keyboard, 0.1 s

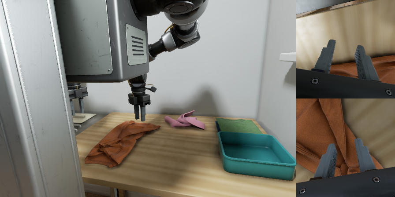R -53 288 793, 0 100 0, 69 0 -72, 32. L -361 245 801, 0 100 0, 66 0 75, 36. Base. Camera 388, -1 24 97, 100 5 0

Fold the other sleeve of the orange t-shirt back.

R> d7 f1 w6
